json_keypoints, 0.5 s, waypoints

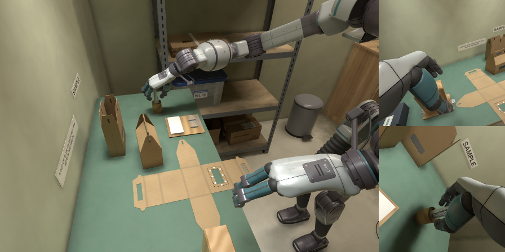R 850 -416 96, 17 -41 -89, 98 15 12, 42, tips 22 27 153, 30 89 155, 6 89 155. L 679 341 282, 21 -33 -92, -98 -4 -21, 90, tips 21 -3 153, 30 -113 155, 6 -113 154. Base. Camera 895 598 697, -16 -77 -62, -98 21 0
{"right": {"points": [828.9, -365.9, 203.6, 819.1, -420.3, 92.7, 880.0, -410.9, 100.1], "thumb": [21.5, 26.8, 153.4], "index": [30.2, 89.4, 154.6], "middle": [6.1, 89.0, 154.7]}, "left": {"points": [653.8, 380.8, 392.1, 625.0, 339.2, 270.1, 732.6, 343.1, 293.1], "thumb": [21.2, -2.9, 153.4], "index": [29.7, -113.4, 154.8], "middle": [6.3, -113.3, 154.4]}, "base": [0.0, 0.0, 0.000]}

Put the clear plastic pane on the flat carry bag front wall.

{"right": {"points": [826.8, -361.2, 214.3, 814.9, -415.9, 103.1, 880.0, -405.8, 111.0], "thumb": [21.5, 24.8, 153.4], "index": [30.2, 91.4, 154.6], "middle": [6.1, 90.9, 154.7]}, "left": {"points": [653.8, 380.8, 392.0, 625.2, 339.2, 270.1, 732.5, 343.1, 293.0], "thumb": [21.4, -2.9, 153.4], "index": [29.7, -113.6, 154.8], "middle": [6.3, -113.1, 154.4]}, "base": [0.1, 0.0, 0.000]}
